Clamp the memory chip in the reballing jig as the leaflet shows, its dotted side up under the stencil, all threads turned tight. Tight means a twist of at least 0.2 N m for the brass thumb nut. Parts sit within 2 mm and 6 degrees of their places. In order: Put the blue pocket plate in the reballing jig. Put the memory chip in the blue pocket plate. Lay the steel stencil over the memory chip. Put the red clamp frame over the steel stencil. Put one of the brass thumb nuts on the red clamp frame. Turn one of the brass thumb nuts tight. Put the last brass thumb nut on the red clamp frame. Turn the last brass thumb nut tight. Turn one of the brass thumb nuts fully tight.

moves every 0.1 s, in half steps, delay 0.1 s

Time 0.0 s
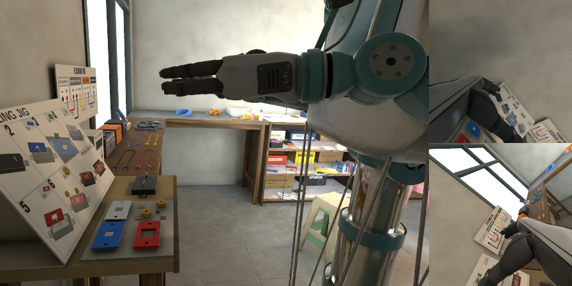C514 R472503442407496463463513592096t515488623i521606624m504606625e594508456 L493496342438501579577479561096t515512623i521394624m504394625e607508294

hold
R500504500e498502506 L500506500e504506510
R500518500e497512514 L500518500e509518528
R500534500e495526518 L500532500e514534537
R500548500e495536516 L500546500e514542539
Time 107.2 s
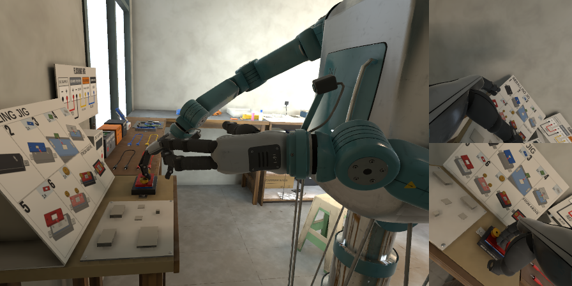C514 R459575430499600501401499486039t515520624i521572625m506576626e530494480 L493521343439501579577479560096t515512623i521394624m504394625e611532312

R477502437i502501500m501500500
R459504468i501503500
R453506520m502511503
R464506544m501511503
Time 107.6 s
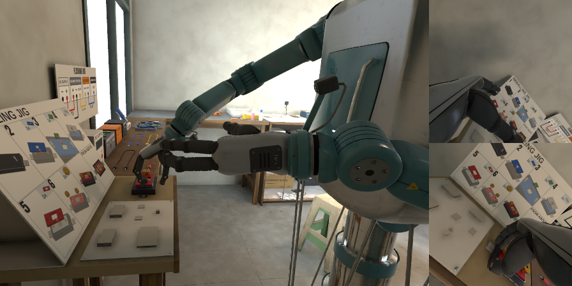C514 R455574420499600499401499484036t515520624i524573625m507568624e526497474 L493521342438501579577479560096t515512623i521394624m504394625e611532312

R480504541m499508501
Rm499501500
Rm499498499
Rm499496499
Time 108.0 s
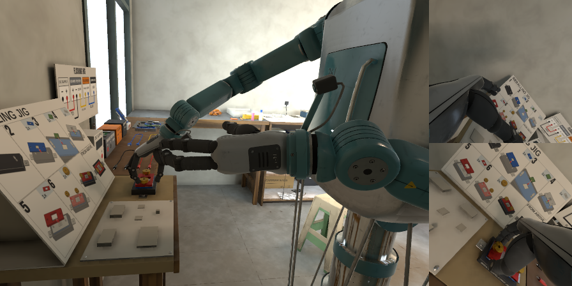C514 R451575425500600500401500484042t515520624i524575625m507579626e525496474 L492521343438501579577479560096t515512623i521394624m504394625e611532312

hold
hold
R507500528
R518500549m500499500e519484533
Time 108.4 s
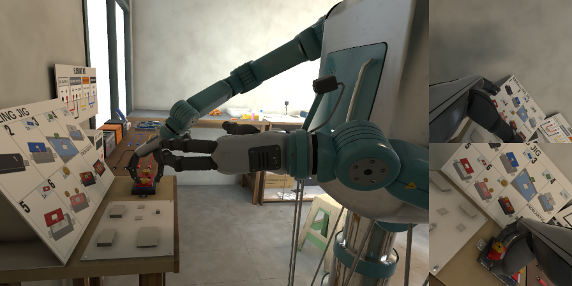C514 R451575426500600500401500484041t515520624i524575625m506576625e525496474 L492521343438501579577479560096t515512623i521394624m504394625e611532312

R536502541i499496500
R550502502i498491500
R550502452i499490500
R534500414
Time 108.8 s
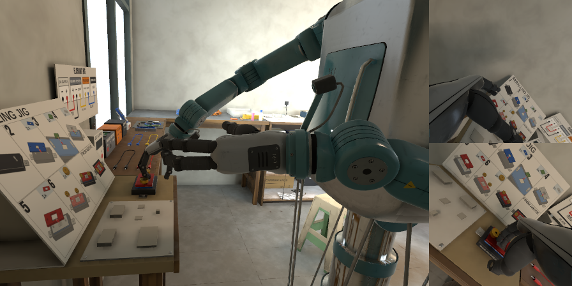C514 R458575432499600501401499486041t515520624i522576626m506575625e530495480 L492521343439501579577479560096t515512623i521394624m504394625e611532312

R494500414i501497499
R455502438i501501500
R436502503i501503500
R442502550500496500500e482478495
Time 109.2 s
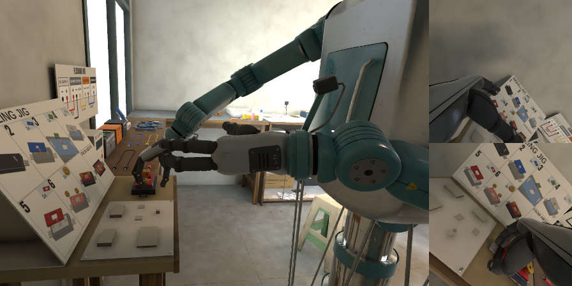C514 R455575417500600500401500484038t515520624i523571625m506574625e526499473 L492521342438501579577479560096t515512623i521394624m504394625e611532312

R466502549500476500500
R487500521498454500500
R498500504500442500500
R500500502500444500500
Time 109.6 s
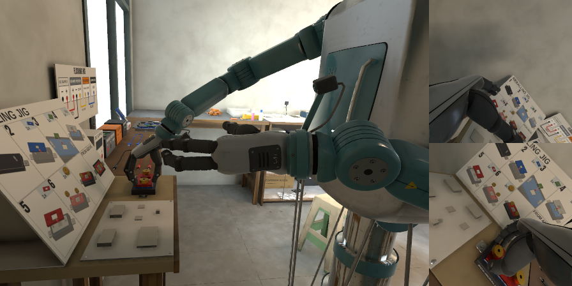C514 R449575425500600500407500463039t515520624i524574625m506574625e522494473 L492521343438501579577479560096t515512623i521394624m504394625e611532312

R498500502500452500500
R498498502500456500500
R500498498500456500500
R500500498500454500500e511544484
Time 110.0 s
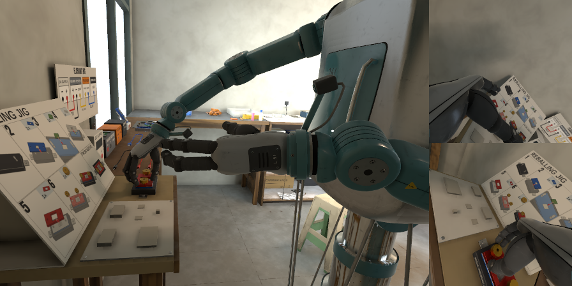C514 R448575425500600500425500434039t515520624i524574625m506574625e519489471 L492521343438501579577479560096t515512623i521394624m504394625e611532312

R500500500500442500500e507554466
R500502502500428500500e489548438
R502502500500434500500
R502502498500464500500
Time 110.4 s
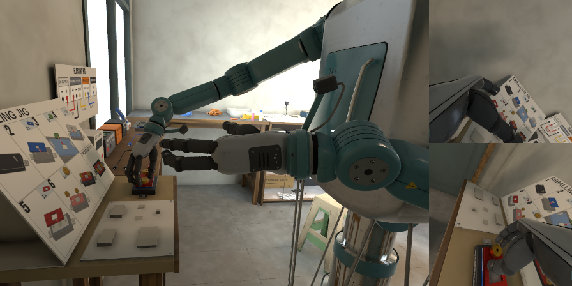C514 R448575425500600500460500408039t515520624i524574625m506574625e520499464 L493521343438501579577479560096t515512623i521394624m504394625e611532312

hold
R500500500500498500500
hold
hold
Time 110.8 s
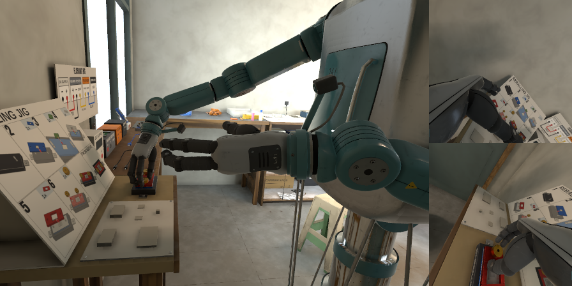C514 R449575425500600499469499405039t515520624i524574625m506574625e517499458 L493521343438501579577479560096t515512623i521394624m504394625e611532312

hold
Rt500502500i500498500m500498500
Rt500507500i500492500m500493500
Rt500511500i500488500m500489500
R500500500502502500500t500511500i500488500m500489500
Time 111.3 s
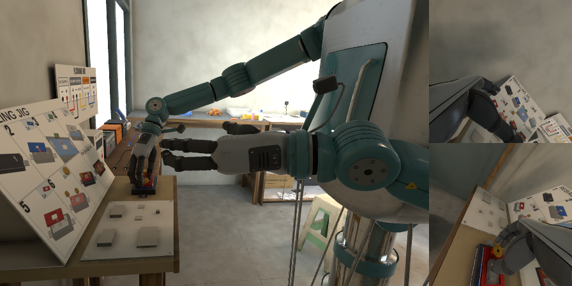C514 R449575425500600499469499405035t515522624i524572625m506572625e517499458 L492521343438501579577479560096t515512623i521394624m504394625e611532312

Rt500510500i500494500m500489500
R500500502500504500500t500499500i499499500m501500500
Rt501511496i498493497m500496497
R500502502500502500500t503523491i498487495m499490494
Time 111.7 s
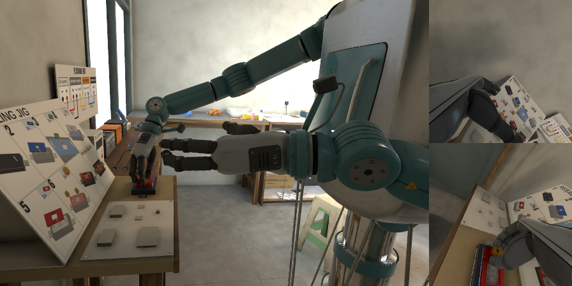C514 R448575425500600500468500405020t515528625i524564626m506564626e517499459 L492521343438501579577479560096t515512623i521394624m504394625e611532312

R500500500500502500500t503525491i498486495m499488495
R500498500500504500500t502523492
Rt502523491i497486495m500488495
R500500500500506500500t502524491
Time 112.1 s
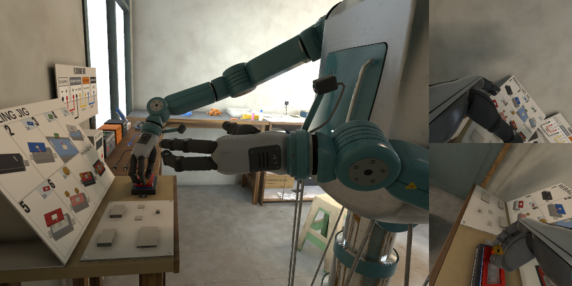C514 R449575425500600500466500406017t515531624i525562625m506563625e518499460 L492521343438501579577479560096t515512623i521394624m504394625e611532312

R500500500500524500500t502525491i497485495
R500500502500544500500t502525490m500487495
R500500502500554502500t503526490
R500500502500556502500t505528489i497485495m499486494
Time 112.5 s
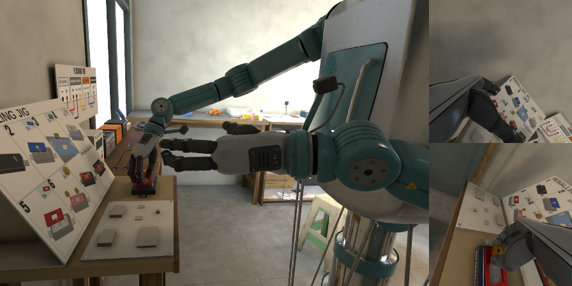C514 R449575425500600500451500413017t513531624i524562625m506563625e521499465 L493521343438501579577479560096t515512623i521394624m504394625e611532312

R500500502500554500500t507530488i497484494m499484493
R498500502500554500500
R500500502500554500500
R500500500500552500500
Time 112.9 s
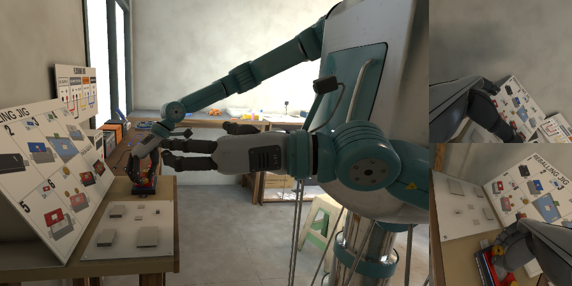C514 R449575425500600500421500438016t511531624i525561625m506563625e524496472 L492521342438501579577479560096t515512623i521394624m504394625e611532312

R498500502498534500500t509529487
hold
R498498502500504500500t511530487m499484492
hold
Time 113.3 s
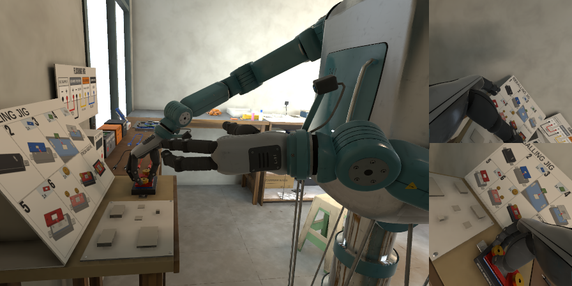C514 R449575425500600499409499459015t510532623i525560625m506564625e525497473 L493521343438501579577479560096t515512623i521394624m504394625e611532312

hold
hold
R500500502500520500500t512530487
R500500502500540500500
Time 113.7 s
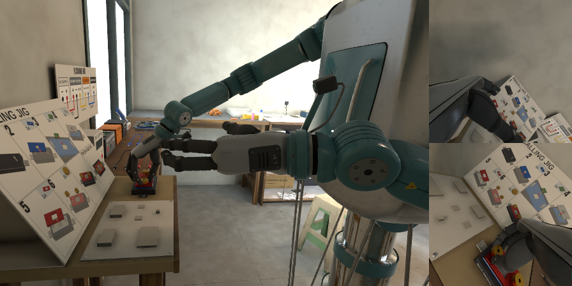C514 R449575425500600500409500459015t511531623i525560625m506563625e525498473 L492521343438501579577479560096t515512623i521394624m504394625e611532312

R500500500500550500500
R500500500500552500500
R500498500500552500500i495484493
R500498500500548500500
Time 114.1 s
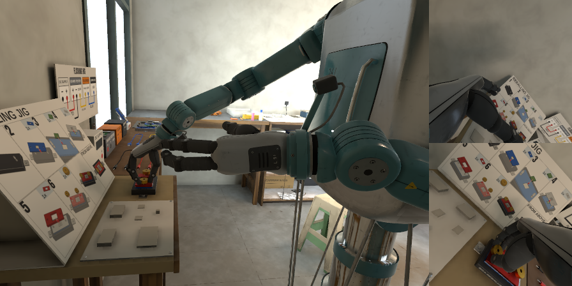C514 R449575425500600500401500489016t514531624i525561625m506563624e527503471 L492521343438501579577479560096t515512623i521394624m504394625e611532312

R500498500500530500500
hold
R500498502502504500500
Rt513530487m499484493
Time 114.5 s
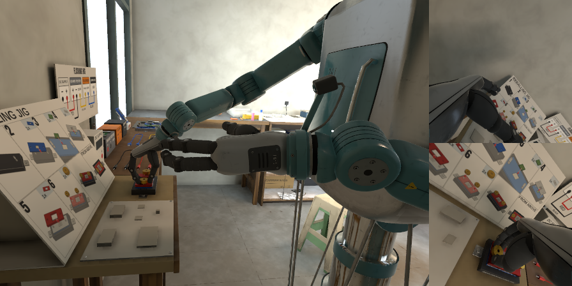C514 R449575425500600499401500511016t512531623i524561625m506563625e527506468 L492521342438501579577479560096t515512623i521394624m504394625e611532312

hold
hold
Rt507516495i499491497m500492497
Rt499500500i500499500m501500500
R500496502t500499500i500501500m500501500
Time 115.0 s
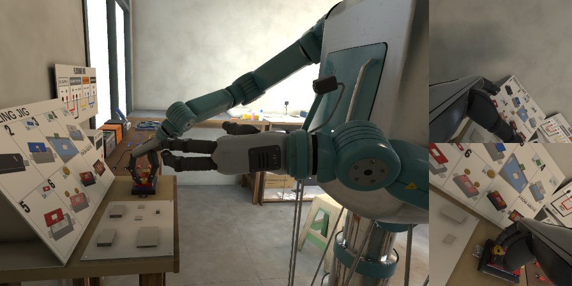C514 R449575425500600500401500512017t512531624i524561625m506564625e527506467 L492521343438501579577479560096t515512623i521394624m504394625e611532312

R500494502t500499500i499502500m500501500
R500492502t501499500i499502500m500501500
R502488502500498500500t501498500i499502500m500502500
R500480504500494500500t502492500i500507500m500507500
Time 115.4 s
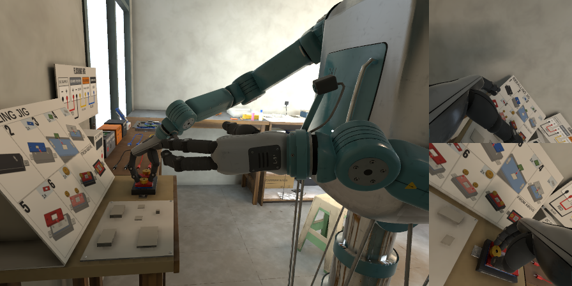C514 R449574425500600500401500512022t511528624i524565626m506566625e527505468 L492521343438501579577479560096t515512623i521394624m504394625e611532312

R500476508500490500500t503493500i500508499m500506500
R497480522500478500500i500506500
R495488532498466500500i500502500
R494496540500460498500
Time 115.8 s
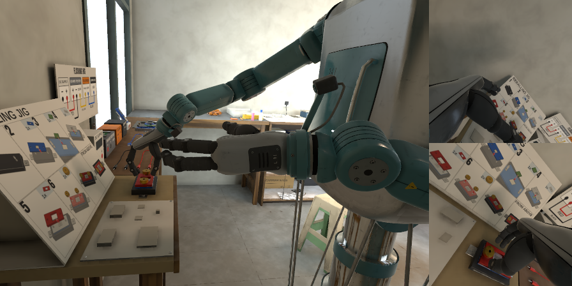C514 R448570428499600500400499501035t514522624i524573625m506572625e528502472 L492521343438501579577479560096t515512623i521394624m504394625e611532312

R494500540500460498500
R494500540500460500500t501500501e499466524
R494502540498460500500
R494506540500460500500
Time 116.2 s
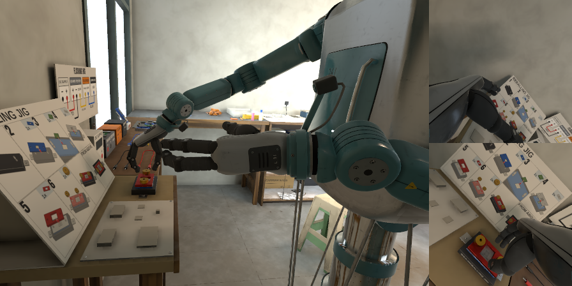C514 R447570436500600500404500472036t515521624i524572625m506572625e528496478 L492521343438501579577479560096t515512623i521394624m504394625e611532312

R496512536500462500500
R495522522500470500500
R498530510500480500500
R500524502500490500500
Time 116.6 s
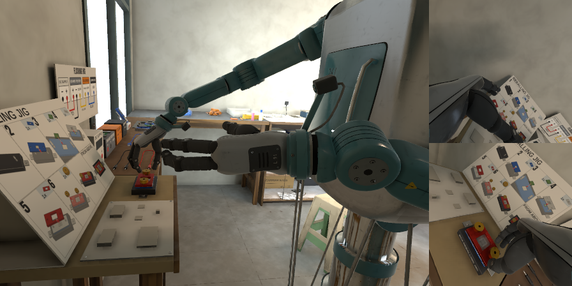C514 R446573443500600500413500450035t515521625i524572625m506572625e527494478 L492521343438501579577479560096t515512623i521394624m504394625e611532312

hold
hold
hold
R502500500t500507500i500494500m500494500
Rt500512500i500489500m500489500
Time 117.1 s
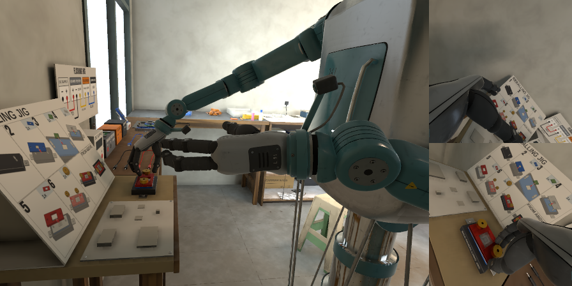C514 R446575443500600500415500448035t515521625i524572625m506572625e527496476 L492521343438501579577479560096t515512623i521394624m504394625e611532312

Rt500513500i500488500m500488500
Rt500504499i500498499m500498499
Rt501513496i499495498m500495497
R502502500500502500500t503525490i498490496m500490494
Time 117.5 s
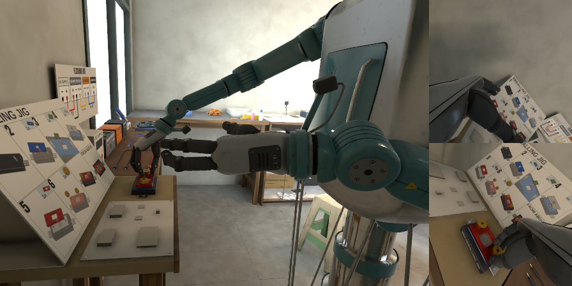C514 R446575443500600500415500448020t515529625i524564626m506564626e527496476 L492521343438501579577479560096t515512623i521394624m504394625e611532312

Rt504532486i498485495m500485493
Rt503530486
Rt503530487i497483494m499484493
R500500498500502500500
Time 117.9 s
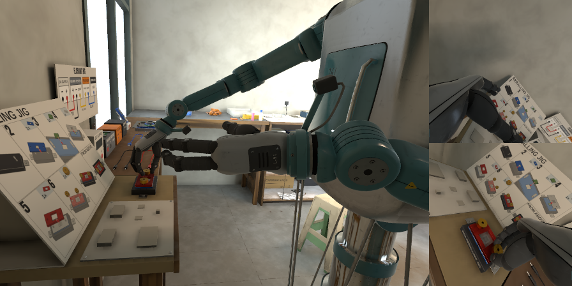C514 R446575443500600500414500448016t516533624i525564625m507564625e527496477 L492521343438501579577479560096t515512623i521394624m504394625e611532312

hold
R500500498500504500500
R500500500500514500500
R500500500500524500500
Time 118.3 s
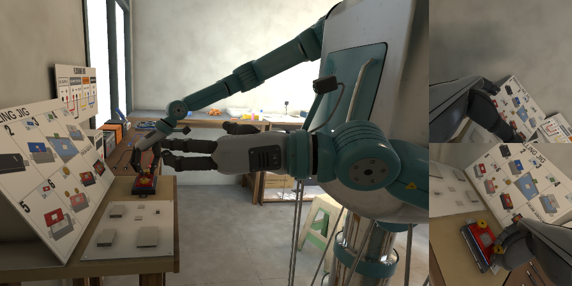C514 R446575443500600500413500451016t515532624i523564625m505564625e527496477 L492521343438501579577479560096t515512623i521394624m504394625e611532312

R500500500500520500500
hold
R498500500
hold
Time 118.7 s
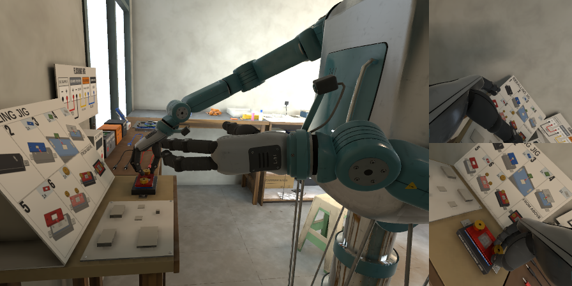C514 R446575443500600500408500461016t513532624i524563625m505564625e528495478 L493521343438501579577479560096t515512623i521394624m504394625e611532312

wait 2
R500500500500518500500
R500500500500532500500
R498500500500526500500t507531486
hold
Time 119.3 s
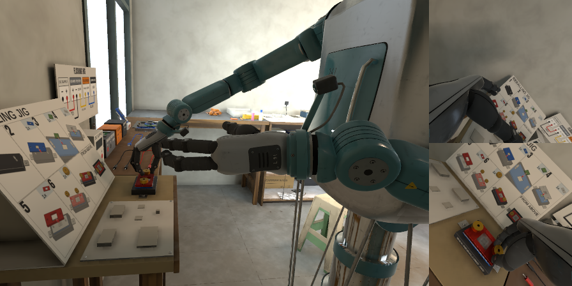C514 R446575442500600500404500471016t512532624i524563625m506564625e528496478 L492521343438501579577479560096t515512623i521394624m504394625e611532312

hold
hold
R500500500500518500500
R500500500500534500500
